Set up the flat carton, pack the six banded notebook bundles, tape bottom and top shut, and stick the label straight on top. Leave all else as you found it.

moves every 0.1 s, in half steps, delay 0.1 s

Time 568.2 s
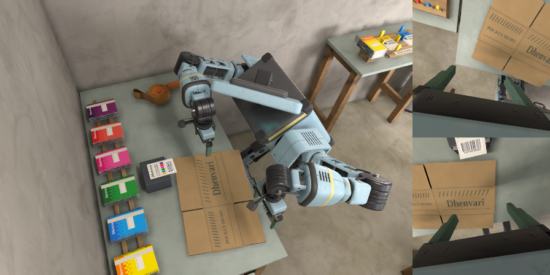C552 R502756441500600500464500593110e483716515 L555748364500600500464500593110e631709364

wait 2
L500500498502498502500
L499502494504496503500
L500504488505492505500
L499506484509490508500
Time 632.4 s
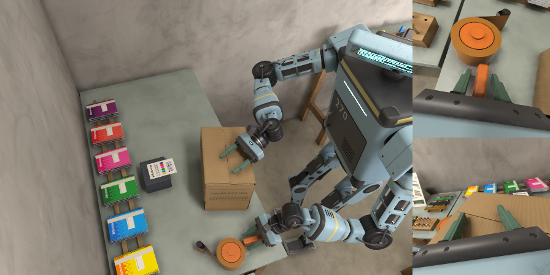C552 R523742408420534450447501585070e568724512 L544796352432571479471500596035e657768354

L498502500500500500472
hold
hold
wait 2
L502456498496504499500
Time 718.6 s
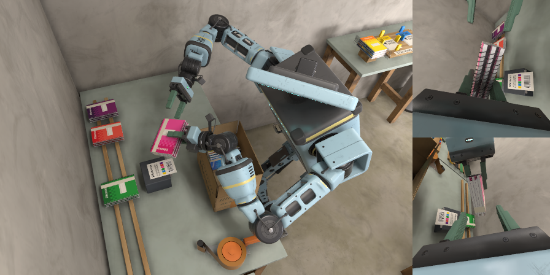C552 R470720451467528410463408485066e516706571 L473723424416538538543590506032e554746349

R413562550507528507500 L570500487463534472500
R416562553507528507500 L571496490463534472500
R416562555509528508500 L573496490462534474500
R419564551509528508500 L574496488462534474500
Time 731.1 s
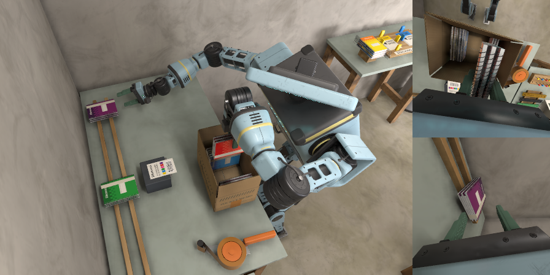C552 R398778525405527483473404495066e516741569 L529725420502600495530495405032e557684352

hold
hold
R479528494500498500500 L502540500498500500500
R461556490 L504580501496500499500
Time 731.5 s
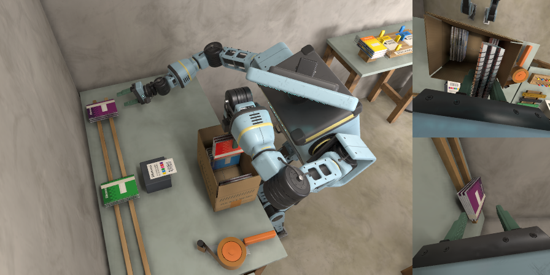C552 R398778525405527482473404495066e515743567 L529726420501600495530495405032e556685352

R457564490500498500500 L502600500496500497500e483540495
R463546493500498500500 L504596499496500497500e484538497
R471524494 L508594500496500499500e484540497
R474508495 L510594502496500499500e481544502
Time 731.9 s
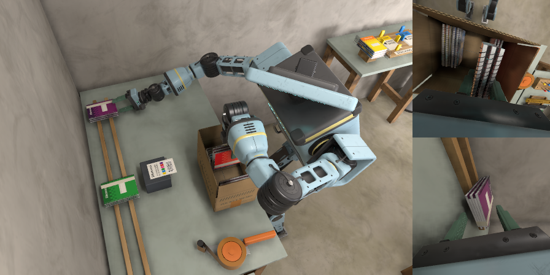C552 R390789523406527481473404495065e511750557 L530745420503600492530492405032e553692352

R469508494 L510596502496500499500e480546506
R467506492 L510596502496502499500e483542505
R477500493 L510588500496502499500
R489492496 L508580500
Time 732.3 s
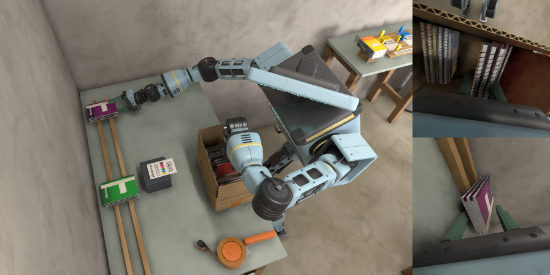C552 R384789522406528481473404495065e507751550 L533768420503599489530489405032e549704353

R496484497 L508564491
R504480499 L508546481
R506484501 L512524470
L513508466
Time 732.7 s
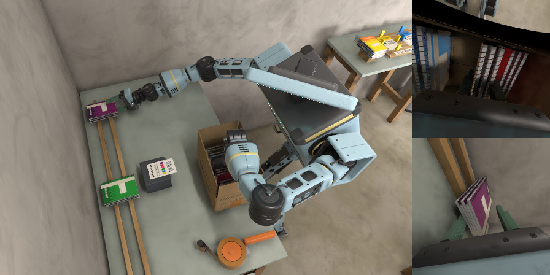C552 R384786521406527481473404495066e507748551 L534781418504599488530488405032e549711350

L505500483
L497502504
L496512511
L499520506502500500500e498506502
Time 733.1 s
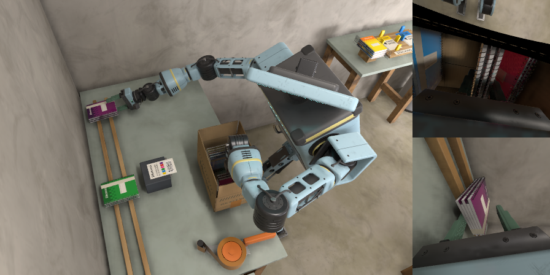C552 R384786522406527481473404495066e507748551 L535782415503599488530488405032e550712349

L503516493513500505500
R500500498 L507512485527500507500
L508512481535500511500
R500498498500500500460 L508512481531500510500
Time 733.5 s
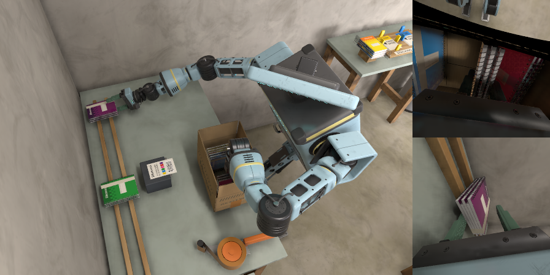C552 R384786522406527481473404495066e507748551 L535783414500600498530498405032e555713342

R500498500500500500460 L506512489519498506500
R498498502500500500460
R498500502500500500460
R500502500500500500470
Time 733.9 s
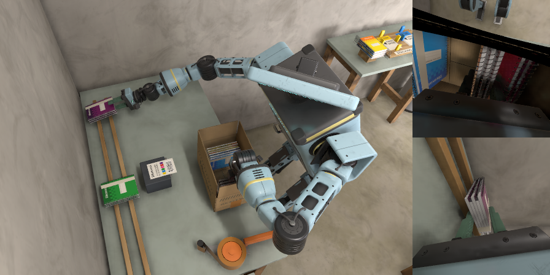C552 R384786522406527481473404495029e507748551 L536783412495599513529514405032e564716333

hold
hold
hold
L502512500500500498511
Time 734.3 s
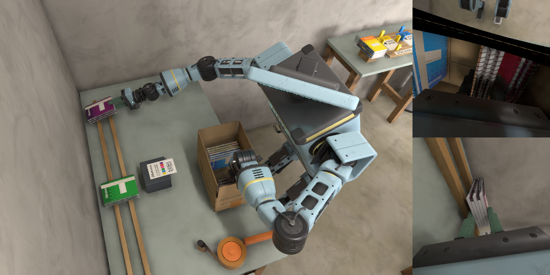C552 R384785522405526481475403494028e507749551 L536783412495599513529514405032e564716333

hold
hold
L503510494500498500500
R500494500 L503498493
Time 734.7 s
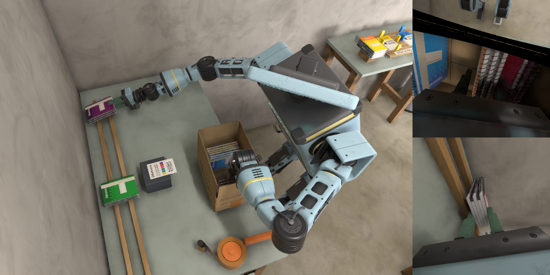C552 R384785522405526480475403494028e508749551 L536784412496599513529514405042e564717333

R500472500 L504474491
R509444498 L502452490
R524412494500498500500 L503442493
R540410481498494500500 L503436494e511460496
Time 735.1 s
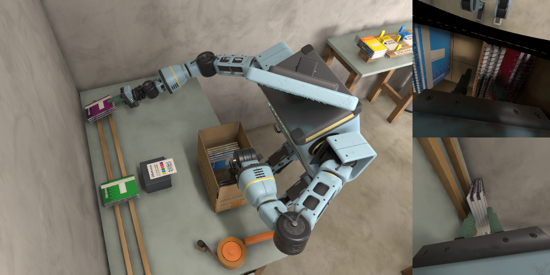C552 R385777521406528481473404494028e507738558 L537777410496599513530514406043e566712332

R552422461496488499500 L503424496
R560436442496482497500e519448540 L500414498
R560438432494480499500e517450530 L498410498
R563444427494480497500e516456523 L498410500
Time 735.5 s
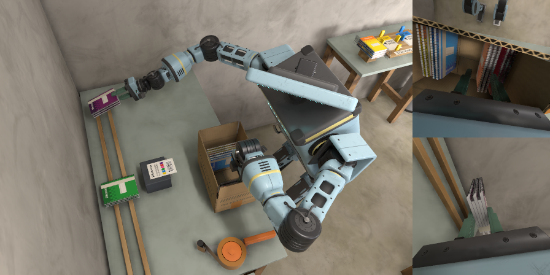C552 R395764515408530474471405494028e511728566 L537763410495599513530514406043e568705331

R565446427494478497500 L500410500
R563442427494478497500 L495414503509490506527
R563444427494476497500 L486424508524474515500
R564442425493476497500 L474438509532464523500e548492473
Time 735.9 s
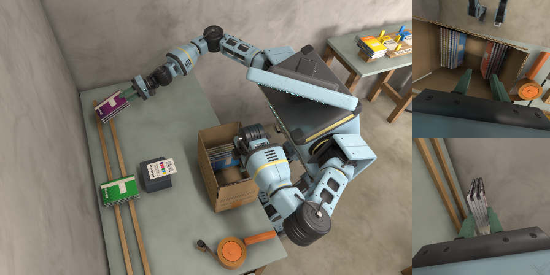C552 R411751498415532457468406492028e514717571 L536741410491598517534519408051e574696330

R565444427493476497500 L457448512536460525500e541496477
R565446429494476497500 L442454517535458527500
R565448429494478497500 L433458519535458527500
R567456428493478497500 L429460519535460527500
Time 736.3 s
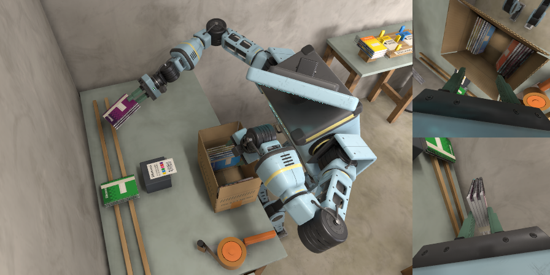C552 R425740482426533442466406490028e516709571 L526730414465587535553549430070e580696327

R571460426493476497500 L430458515535460527500
R574462425493476497500e498466487 L430462515537458528500
R572464424494478497500e495470485 L430470515535460527500
R572466424495478495500e492474480 L428474514535460527500
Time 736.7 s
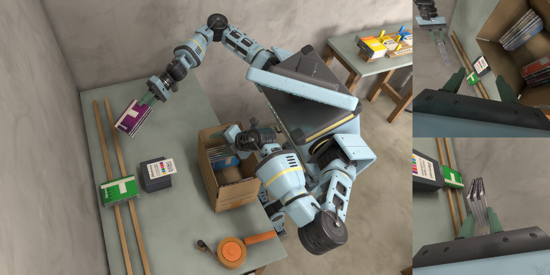C552 R439733468436532430465407489028e516703570 L513722417441570541557572460070e580697326

R572466424493476495500e490476478 L424476514535458527500
R571468428493476495500e490474476 L426480514535458527500
R573466427493478497500e489472471 L426480512535458527500
R573466427493478497500e488476469 L445484510528468522500
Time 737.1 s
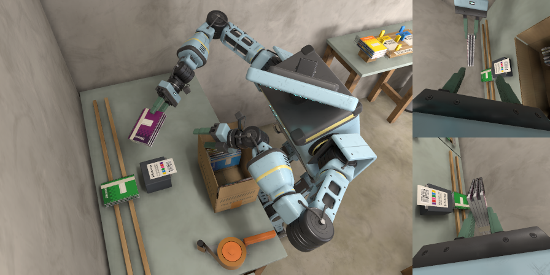C552 R456725450453532418463408486028e513695563 L495717420415542533545589502070e568703332

R573466427493476495500e487476465 L473492505514484511500
R555472446494482497500e491478472 L494496499
R530484473
R507496495498498500500
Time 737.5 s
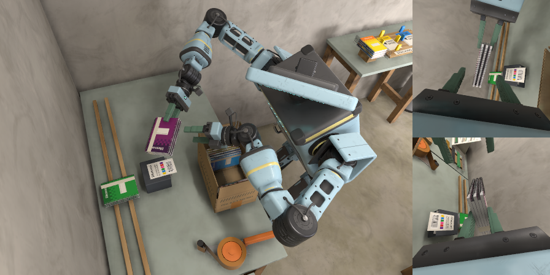C552 R469719437465530411463409484028e512691558 L489715421409533527538591516070e565705334

hold
hold
R500500500 L475512501
L451524503502502502500
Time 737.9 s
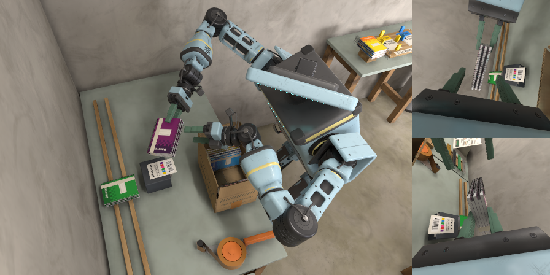C552 R470719436466530411463409484028e512690558 L489715421410533527538591516070e565705334

L444526507
R498498502498500502500 L449522508502502500500e481512515
L459516510
L463514511
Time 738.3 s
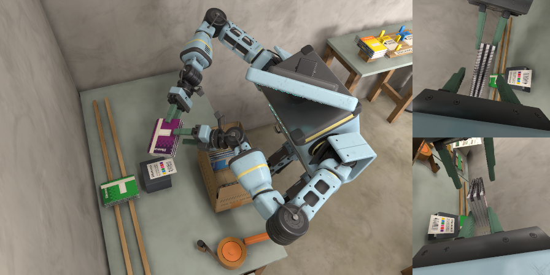C552 R470719436466530411463408484028e511691558 L477720422410532529537591516070e560710338

L463514511
L466512510500500500460
L480508506500500500460
L493502503500500500460
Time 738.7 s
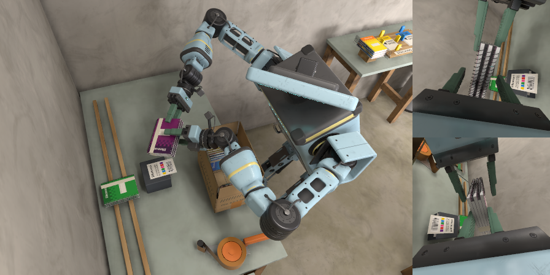C552 R470719436466529411463408484028e511691558 L469723425410532529538591516057e556712341

L500500500500500500460
L502500500500500500464
hold
hold
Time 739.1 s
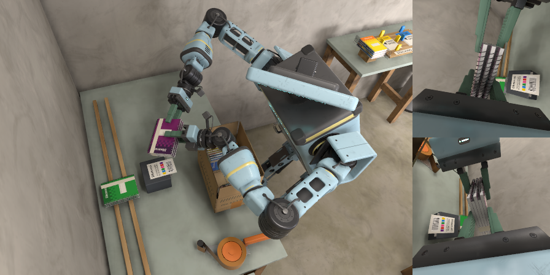C552 R470719437466530411463409483028e512691558 L469722425410532529537591517032e556711341

hold
R498498500498500500538
hold
hold
R500502500
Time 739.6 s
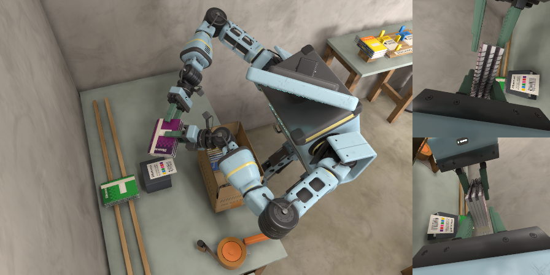C552 R470719436466529411463408484049e512691558 L469723425410532529538591516032e556712342

hold
L500498500
R510494522e514502521
R523484561e542498557
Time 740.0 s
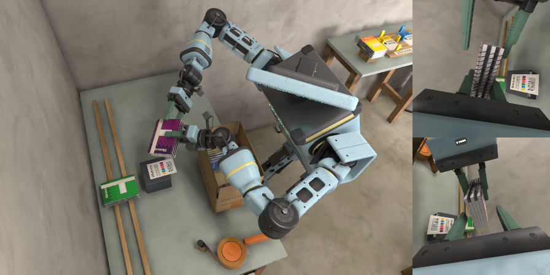C552 R470719437466529411463408484066e512691560 L469723425410532529538591516032e556712342

R526480585e557498572 L506496501496502499500
R510486575e548504558 L520496504489510494500
R491496557e528528544 L530500502484516489500
R482500549e517552540 L533498500484518487500
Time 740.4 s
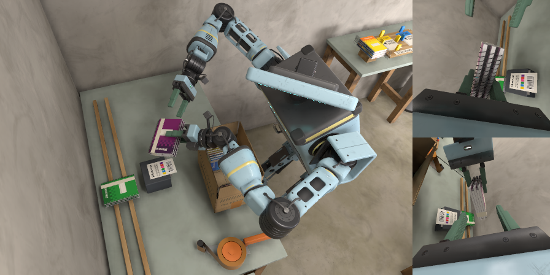C552 R473716452466529411463408484066e522694573 L472723425412537531541591509032e558707340

R478500561e519572547 L538498501479520484500
R473498584 L552498504472528478500
R470498602 L564498504466534475500
R469498606500500500500 L569494501467534473500
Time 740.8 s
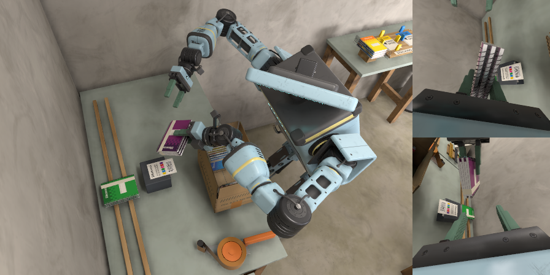C552 R469715465466529411463409484066e526705580 L480723425423552537552585489032e561699339

R473498584 L567496499465534473500
R486498542 L567498499465536473500
R496500509 L567502501465536473500
L567504499465534473500
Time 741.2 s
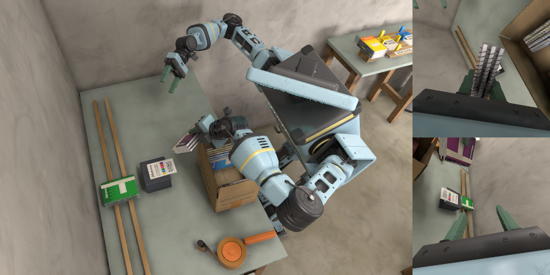C552 R464715482466529411463408484066e534713587 L495723426446575538560566454032e565689340

L568506497465534473500
L570506497465534473500
L570506495465534473500e488476528
L568506495465536473500e488474532
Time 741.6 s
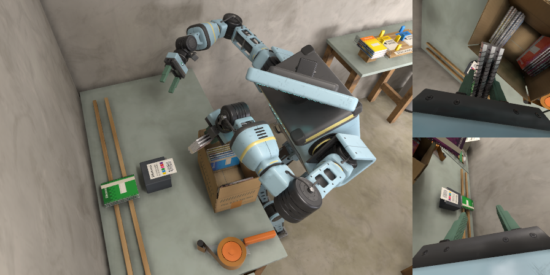C552 R464715482466529411463408484066e534713587 L510724425471592526554538425032e563685345

L569506493465536473500e485476536
L567506493465534473500e482480539
L554504494470528478500e485484534
L527502497484514489500
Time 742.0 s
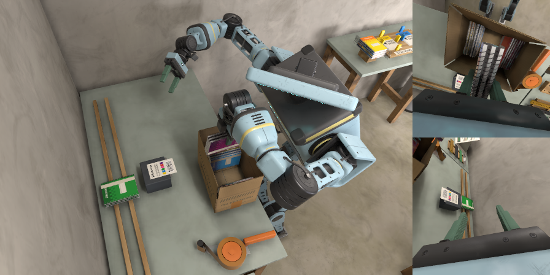C552 R464715482466529411463408484066e534713587 L526725424498600503533503406032e560679354

hold
L500500498
hold
R500500500 L500516500
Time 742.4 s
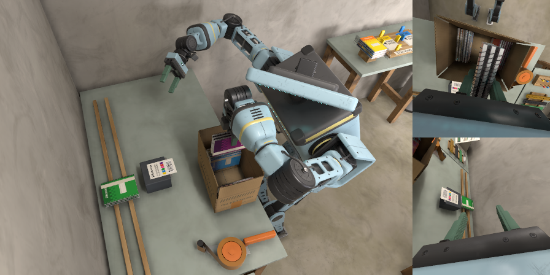C552 R464715482466529411463408484066e534713587 L528726423501600499530499405032e559679354

L502554500
L505584497498500500500e485532491
L505594497e483536493
L506592499e483538495
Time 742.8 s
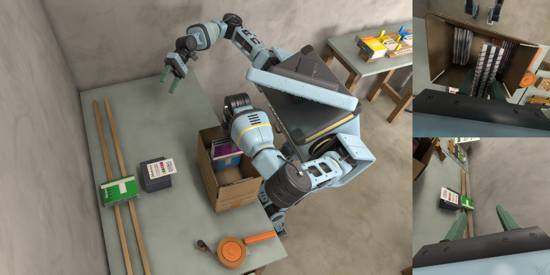C552 R464715482466529411463408484066e533713587 L529739423500600498530498405032e556685353

L508592500e482540497
L510592500498500498500e482538499
L512592500e481538502
L514592501
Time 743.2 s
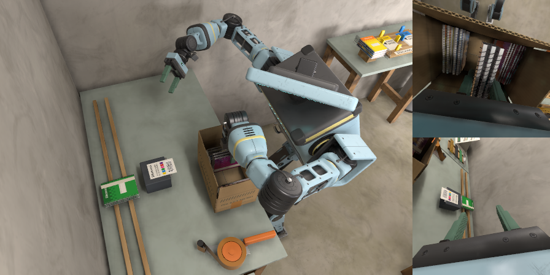C552 R464715482466529411463408484066e533713587 L530759423502600497531497405032e552694352

L514586501
L513578496
L510566490
L506556489e494526497
